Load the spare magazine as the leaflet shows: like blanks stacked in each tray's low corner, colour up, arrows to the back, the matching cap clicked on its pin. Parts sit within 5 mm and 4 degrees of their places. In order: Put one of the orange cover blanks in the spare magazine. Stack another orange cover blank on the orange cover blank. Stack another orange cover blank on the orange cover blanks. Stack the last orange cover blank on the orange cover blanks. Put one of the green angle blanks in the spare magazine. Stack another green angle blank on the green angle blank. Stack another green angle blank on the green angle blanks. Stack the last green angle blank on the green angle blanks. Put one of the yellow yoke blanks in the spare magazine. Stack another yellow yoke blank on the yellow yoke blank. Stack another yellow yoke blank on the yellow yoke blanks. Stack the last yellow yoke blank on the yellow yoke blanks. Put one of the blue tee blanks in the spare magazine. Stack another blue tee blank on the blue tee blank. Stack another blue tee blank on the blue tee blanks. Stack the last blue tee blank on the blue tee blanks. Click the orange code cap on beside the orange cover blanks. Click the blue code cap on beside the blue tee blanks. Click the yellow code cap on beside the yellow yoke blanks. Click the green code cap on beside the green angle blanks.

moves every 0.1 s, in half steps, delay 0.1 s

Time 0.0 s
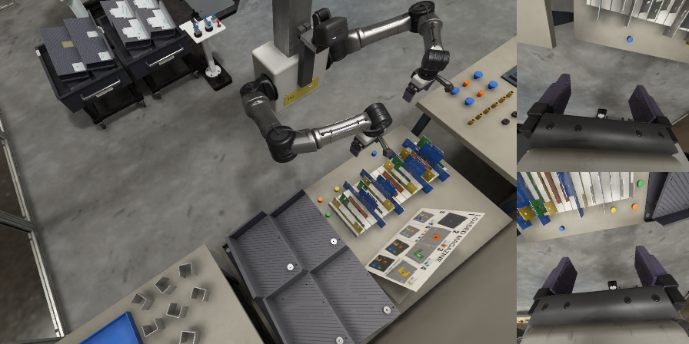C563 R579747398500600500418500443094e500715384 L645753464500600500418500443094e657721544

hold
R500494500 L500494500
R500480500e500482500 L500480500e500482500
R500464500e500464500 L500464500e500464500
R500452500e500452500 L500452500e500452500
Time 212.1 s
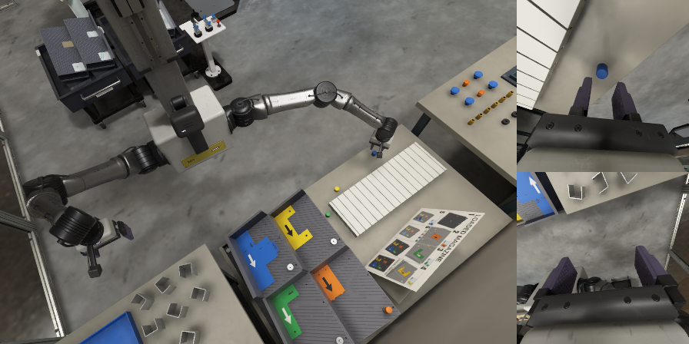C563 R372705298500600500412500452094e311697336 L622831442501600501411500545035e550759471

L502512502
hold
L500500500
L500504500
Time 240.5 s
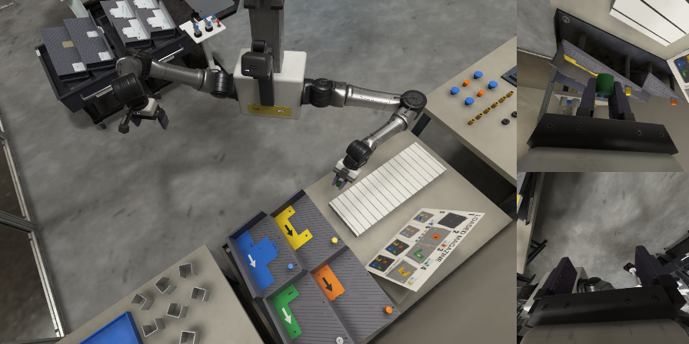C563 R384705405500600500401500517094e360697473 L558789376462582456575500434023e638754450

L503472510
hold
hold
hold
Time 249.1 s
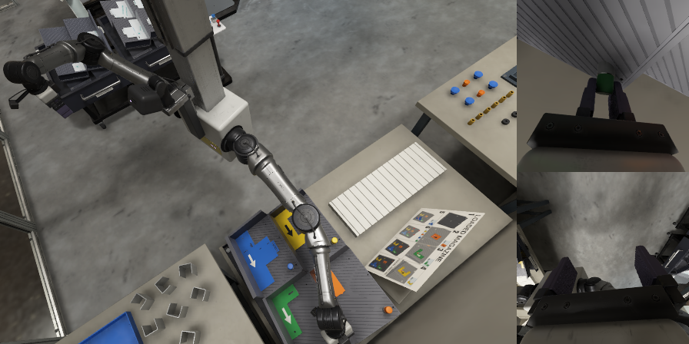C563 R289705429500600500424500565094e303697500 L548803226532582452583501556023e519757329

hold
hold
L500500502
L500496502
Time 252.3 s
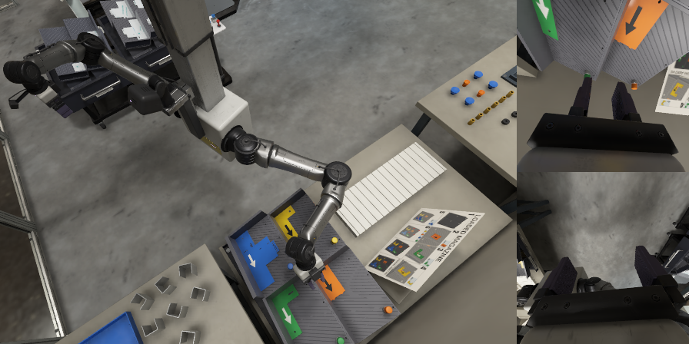C563 R289705429500600500424500565094e303697500 L526782277532582452583500556035e551757369

done
